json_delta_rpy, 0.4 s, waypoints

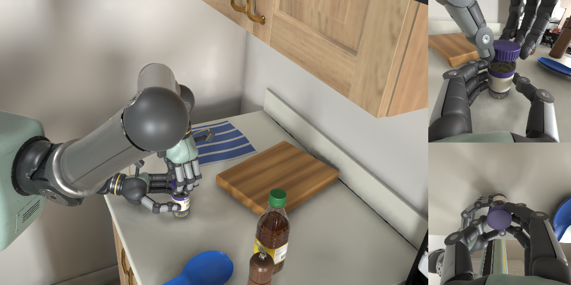R 285 -402 106, 0 -1 -100, -58 -82 1, 40, tips 0 -30 145, 23 17 147, 0 28 146, -23 15 146. L 286 -393 47, 18 -97 -15, -98 -19 0, 39, tips 0 30 145, 23 -26 146, 0 -27 146, -23 -27 147. Camera -509 -763 810, 79 27 -55, 34 -94 3

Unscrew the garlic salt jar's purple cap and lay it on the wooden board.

{"right": {"position": {"x": 0.2, "y": -0.3, "z": 7.3}, "rotation": {"roll": 0.2, "pitch": 0.0, "yaw": 37.0}, "grip": 0.20, "thumb": {"thumb_x": 0.0, "thumb_y": 24.1, "thumb_z": -8.1}, "index": {"index_x": 0.0, "index_y": -13.0, "index_z": -5.0}, "middle": {"middle_x": 0.0, "middle_y": -13.5, "middle_z": -3.5}, "ring": {"ring_x": 0.0, "ring_y": -12.0, "ring_z": -5.0}}, "left": {"position": {"x": 0.0, "y": 0.0, "z": -0.2}, "rotation": {"roll": 0.1, "pitch": 0.1, "yaw": -0.1}, "grip": 0.19, "thumb": {"thumb_x": 0.0, "thumb_y": -25.3, "thumb_z": -8.8}, "index": {"index_x": 0.0, "index_y": 12.4, "index_z": -2.9}, "middle": {"middle_x": 0.0, "middle_y": 11.8, "middle_z": -3.4}, "ring": {"ring_x": 0.0, "ring_y": 11.9, "ring_z": -3.4}}}
